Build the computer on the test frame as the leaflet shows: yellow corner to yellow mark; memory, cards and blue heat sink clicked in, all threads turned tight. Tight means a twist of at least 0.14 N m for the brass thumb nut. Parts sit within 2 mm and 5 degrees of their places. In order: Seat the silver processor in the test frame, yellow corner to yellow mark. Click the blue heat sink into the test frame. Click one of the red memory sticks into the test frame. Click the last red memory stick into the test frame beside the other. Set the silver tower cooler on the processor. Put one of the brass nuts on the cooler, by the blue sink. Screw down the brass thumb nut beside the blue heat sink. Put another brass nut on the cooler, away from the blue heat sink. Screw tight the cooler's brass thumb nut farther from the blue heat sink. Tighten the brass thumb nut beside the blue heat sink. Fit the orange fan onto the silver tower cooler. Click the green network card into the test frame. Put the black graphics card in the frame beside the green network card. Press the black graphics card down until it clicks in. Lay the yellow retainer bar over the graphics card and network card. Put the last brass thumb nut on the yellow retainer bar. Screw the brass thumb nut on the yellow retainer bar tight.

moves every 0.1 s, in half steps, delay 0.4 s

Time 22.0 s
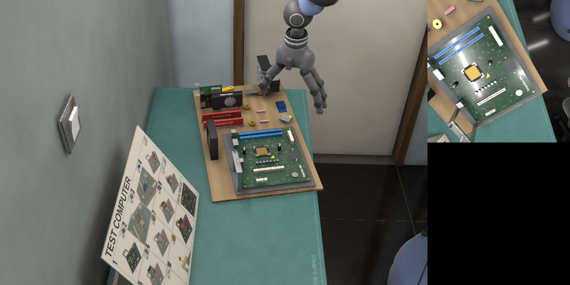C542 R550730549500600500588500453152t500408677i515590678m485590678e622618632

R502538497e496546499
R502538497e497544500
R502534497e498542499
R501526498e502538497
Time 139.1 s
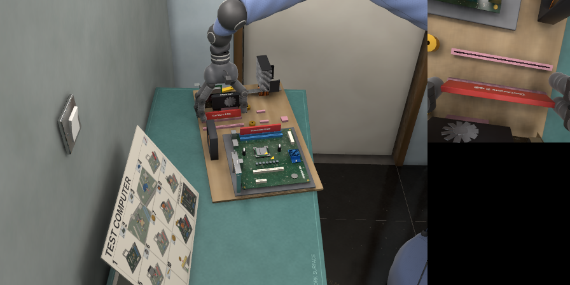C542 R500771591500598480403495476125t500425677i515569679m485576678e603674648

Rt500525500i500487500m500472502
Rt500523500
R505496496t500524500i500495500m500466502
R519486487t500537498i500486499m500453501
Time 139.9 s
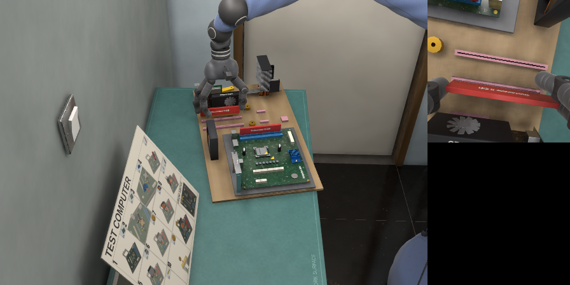C542 R501767590500598480403495476110t500432678i515548680m485580677e604672649

R565474441506500499500t500510500i500514500m500471503e520454490
R566476439506500499500t500508500i500515500m500474503e519456487
R566478439t500507500i500512500m500477503e513470489
R565486441503500500500t500507501i500509500m500480503
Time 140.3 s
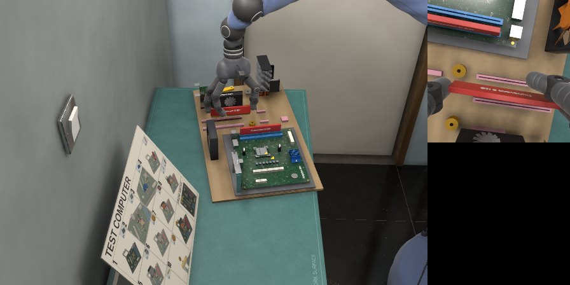C542 R513761580499598482403495476107t500433677i515543679m485582676e609667652

R560498444506500499500t500507501i500506500m500482503
R545520458t500509501i500502500m500480503
R529540474t500516501i500496500m500476502
R514542491t500527501i500487500m500468502
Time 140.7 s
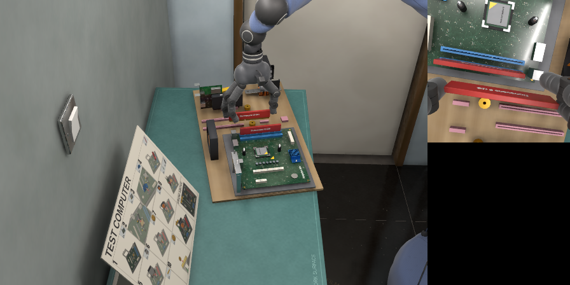C542 R525757569499599485403496476117t500429676i515558679m485578676e612660650

R507528497500502500500t500540498i500477499m500458501e492516504
R501510498t500543497i500478498m500455500
R502500497500500500500t500537498i500489499m500459501
Rt500527499i500503500m500462502
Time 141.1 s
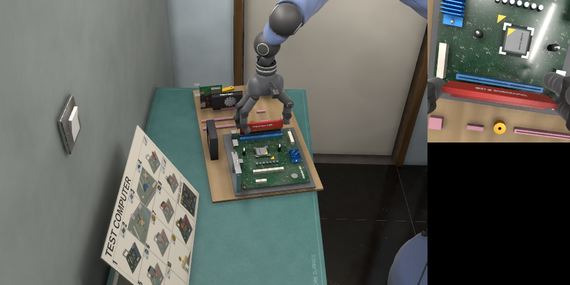C542 R533764562500599487403496476116t500428676i515557679m485577676e611662650

Rt500519500i500512501m500467503
Rt500512501i500516501m500472503
R501500498506500499500t500508501i500516501m500476504
R501502498510500500500t500507501i500513500m500479503
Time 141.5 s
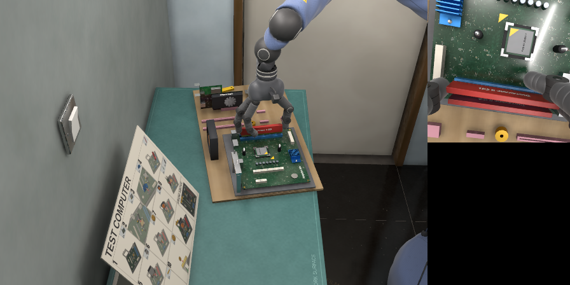C542 R533766562499599487403496476105t500432676i515539678m485580676e610662650

R500504497t500507501i500509500m500481503
R500504497t500507501m500483503
Rt500510501i500501500m500479503
Rt500518501i500494500m500474503
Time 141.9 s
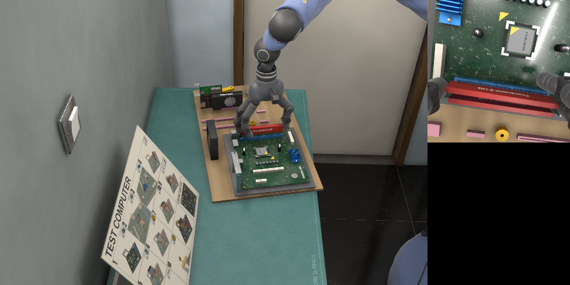C542 R533766562500599490403497476115t500429676i515555679m485579676e610662649

Rt500530500i500484500m500466502
Rt500544497i500475498m500455500
Rm500454500
Rt500536498i500492499m500459501
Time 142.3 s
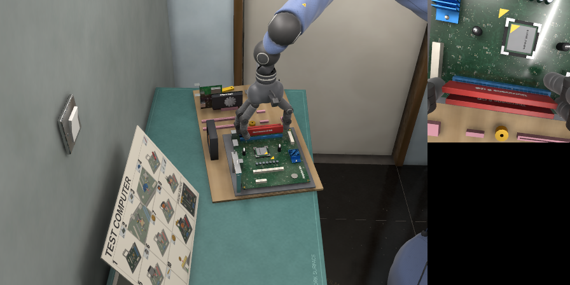C542 R533768562500600492403498476118t500428676i515560679m485577677e609662647

R503498500503500500500t500541497i500495500m500448500
R501498498504500501500t500544495i500494499m500445499
R502498497503500502500t500544495i500493499m500443499
R501496498503500502500
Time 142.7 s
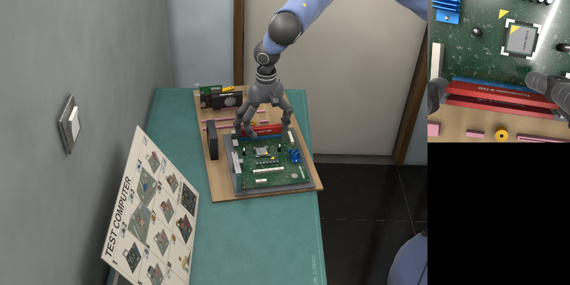C542 R533767562500600492403498476104t500432676i515538677m485580676e609662647

Ri500498500
hold
R501498498
hold
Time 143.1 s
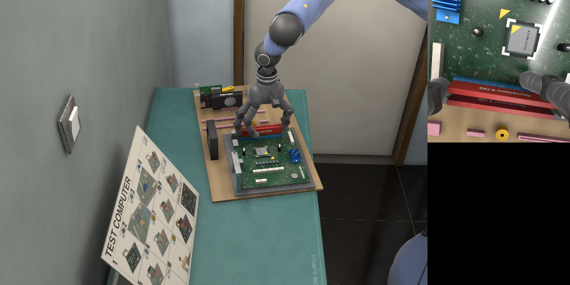C542 R533768562499600494403498476101t500433676i515532677m485581676e609661645

hold
hold
hold
hold
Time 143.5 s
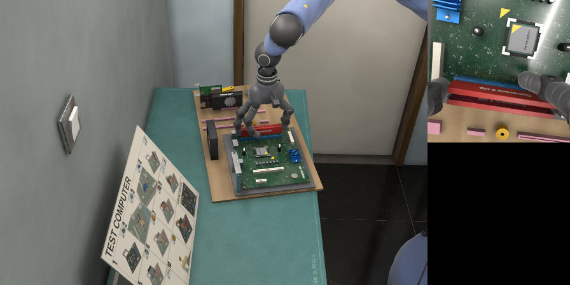C542 R533768562499600494403498476100t500433676i515531677m485581675e609661645

hold
Rm500441498
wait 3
R503500500
R503502500
R501504498
R501506498
R501508498
hold
hold
R500510500
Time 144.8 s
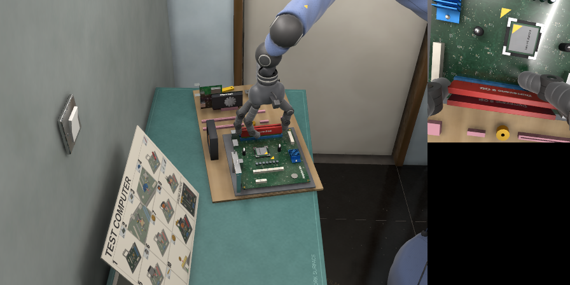C542 R533768562499600494403497476100t500434676i515531677m485581675e609661646

R503512500500500497500
R503514500
R503516500
R503518500
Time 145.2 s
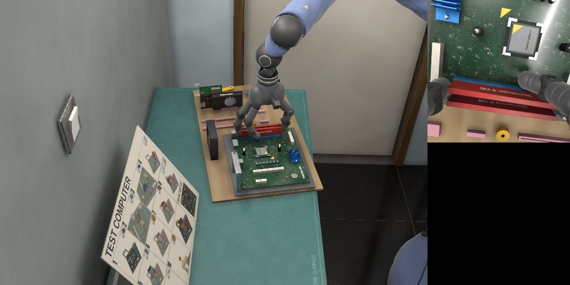C542 R534768562498600494403497476100t500434676i515531677m485582675e609661646

R503518500t500541495m500440499
R503518500501500496500t500545494m500447501
R503520500
hold
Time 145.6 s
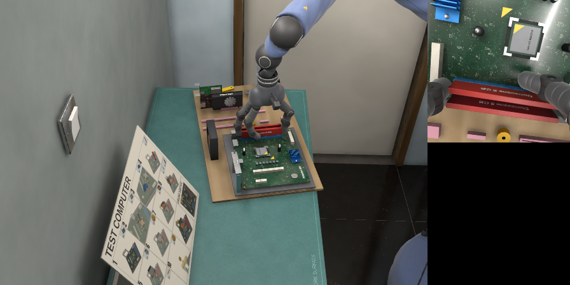C542 R534770562499600494403498476099t500435676i515531677m485582675e608662646

hold
hold
R498510499500500500500t500522500m500472505
R496504499t500499500m500500501
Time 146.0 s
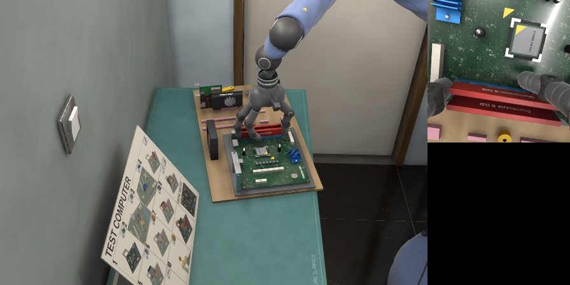C542 R534770562500600494403499476098t500437676i515531677m485585674e608663645

R494502498500500500500t500499500i500502500m500502500e498500496
R492500497t500498500i500503500m500503500
R494496498t500499500i500505500m500505499
R494494498t500498501i500513501m500507500
R494494498t500491501i500529501m500507502
R496494499t500488501i500540501m500506503
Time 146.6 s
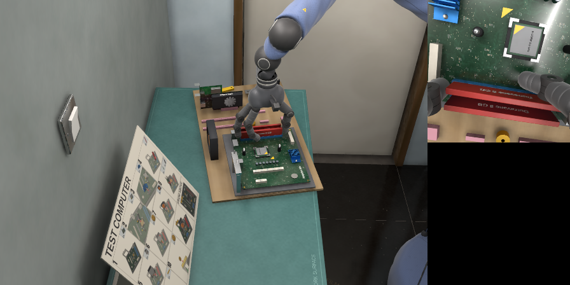C542 R533771562500600494403498475105t500431675i515532677m485585675e608662644

R498494499t500488500i500533500m500503503
Rt500497500m500500502
R501496498t500503501m500498502
R501496498t500505501m500497502
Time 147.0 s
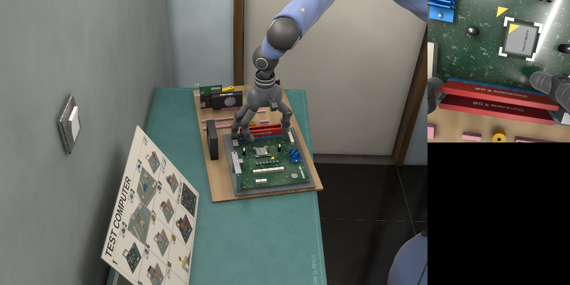C542 R532770562500600494403498475133t500421676i515559679m485594676e608662644

Rm500496502
Rm500496501
Rm500496501
Rm500497500
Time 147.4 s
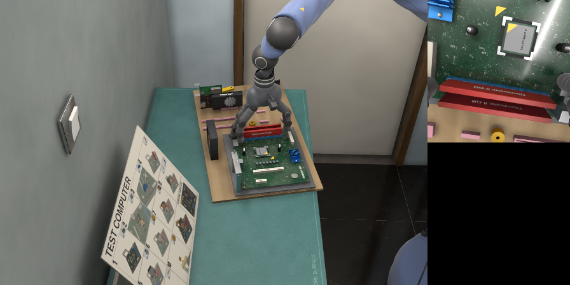C542 R532769562500600494403498475144t500420677i515577678m485594678e608662644

Rm500497500
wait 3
Rm500499500
hold
hold
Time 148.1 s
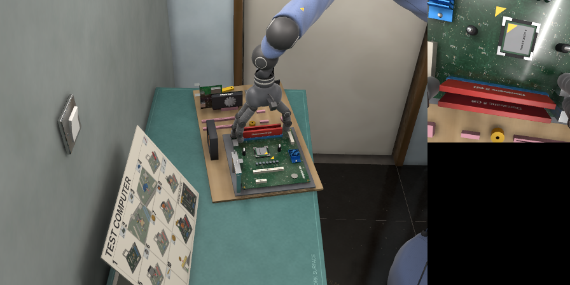C542 R532769562500600494403498475141t500420677i515578678m485590678e608662644

Rm500500501
hold
hold
hold
Rm500500499
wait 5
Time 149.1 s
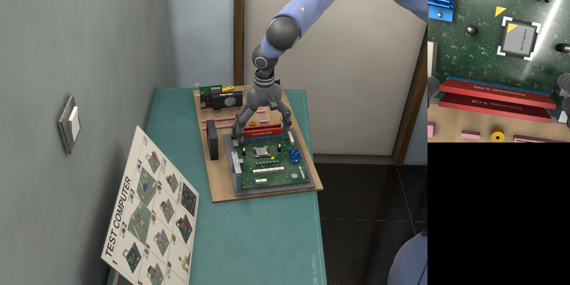C542 R532769562500600494403498475141t500420677i515578678m485590678e608662644

hold
Rm500501500
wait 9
Rm500501500
hold
hold
hold
hold
hold
hold
hold
R502474504t500504500i500493500m500493500
R504450515t500509500i500488500m500488500
R506440546502504501500t500509500i500488500e528474525
R509448580i500488500m500490499e540470541
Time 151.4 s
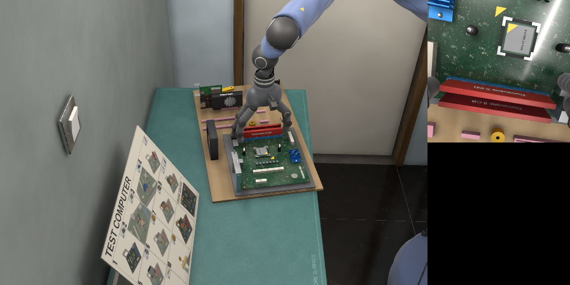C542 R532769562500600494403498475141t500421677i515578678m485591678e608662644

R509456600503504500500t500504500i500488500m500490499e552456540
R510460603503506500500t500503500i500488500m500489500e552458537
R509460600t500505500i500488500m500488500e545472540
R508462602503504500500t500507500i500488500m500488500e539484545
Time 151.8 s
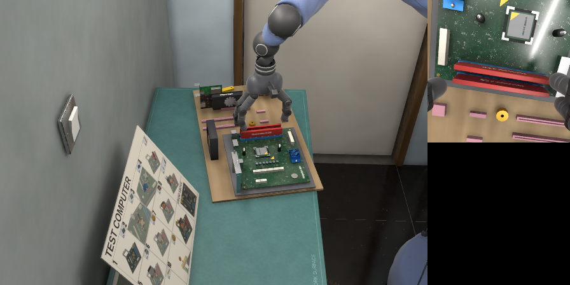C542 R532759572499600495403498477119t500430677i515565678m485578678e614656650

R510464603506504499500t500508500i500488500m500488500e537488541
R510464603506504499500t500508500i500488500m500488500e536490539
R511462601503504500500t500508500i500495500m500488500e536490536
R507462599503504500500t500509500i500495500m500488500e534490532
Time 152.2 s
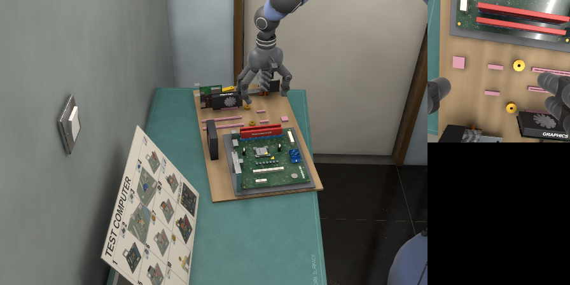C542 R534752591499600496402498479102t500434677i515552678m485565678e623649657

R507468589506504499500t500509500i500496500m500488500e527494524
R506476573t500511500m500488500e519498518
R507488552503502500500t500511500m500495500e512500514
R505498531503502500500t500511500m500495500
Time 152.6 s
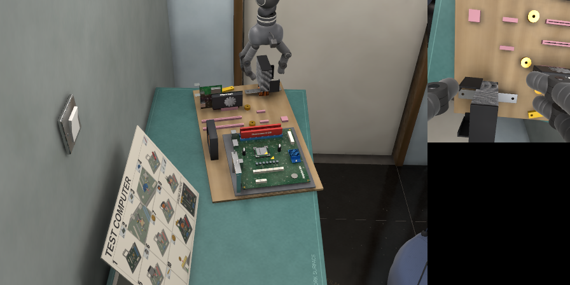C542 R536744616499600497402499483077t500445677i515541678m485549678e635646668

R503500512t500503499i500496499m500496499
Rt500511497i500490498m500488498
Rt500504499i500497500m500497500
Rt500513498i500493499m500493499
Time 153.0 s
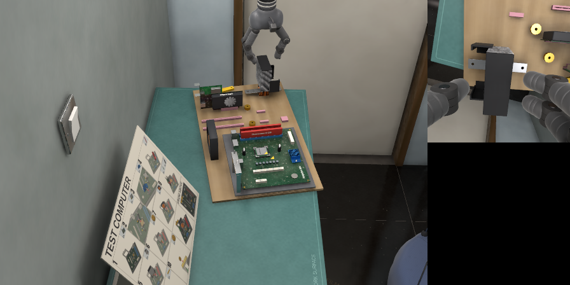C542 R537742629500600499401499484058t500458677i515537678m485539678e639645672

Rt500497501i500506501m500505501
hold
R501496498m500505501
hold
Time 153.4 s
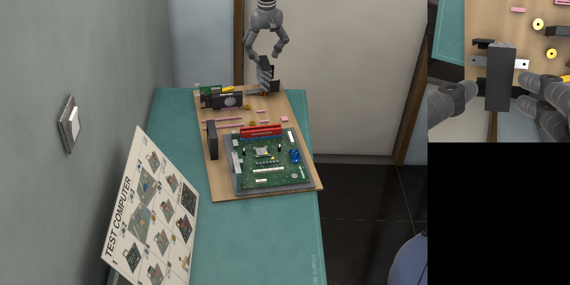C542 R537742629500600500401500485045t500465675i515531677m485532677e639645672

R502496497
hold
hold
hold
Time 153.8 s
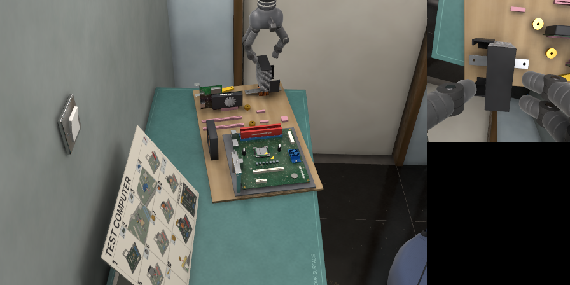C542 R537742630500600500401500485052t500462676i515536678m485536678e639645672

R500512497
R501526496
R502536497500502500500
R502536497
R501528498
R501516498
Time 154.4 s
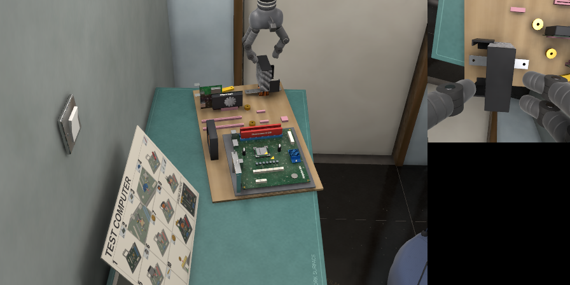C542 R537743629500600500401500485052t500462676i515536678m485536678e639645672

R502504497
hold
hold
hold
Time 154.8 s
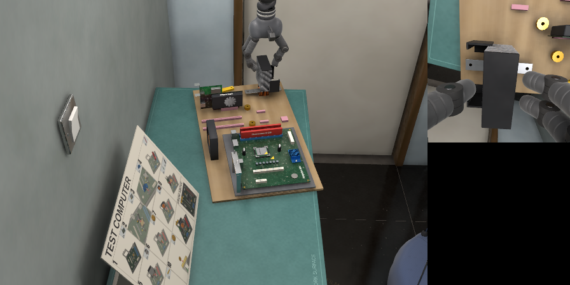C542 R537751629500600500401500486052t500462676i515536678m485536678e636650675

Rt500504500i500495500m500495500
hold
Rm500495500
Rt500504500i500496500m500495500
Ri500496500m500495500
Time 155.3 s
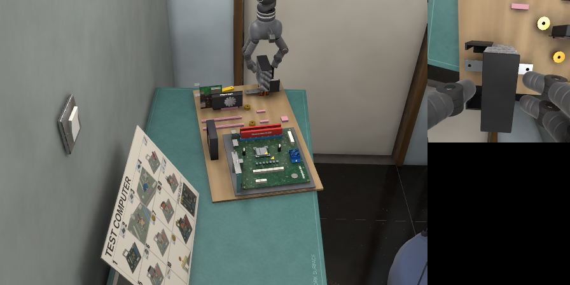C542 R537751629500600500401500486051t500462676i515536678m485535678e636650675

Rt500504500i500496500m500495500
Rt500504500i500496500m500495500
Ri500496500m500499500
Rt500504501i500496501m500501500
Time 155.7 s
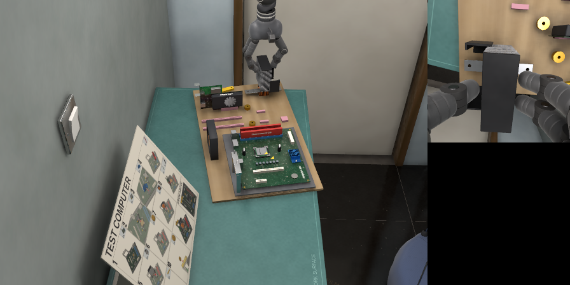C542 R537751629500600500401500486041t500467676i515531678m485530678e636650675

Rt500503499i500497499m500496499
Rt500514495i500489496m500487496
Rt500524490i500481493m500479493
Rt500527488i500479492m500478492
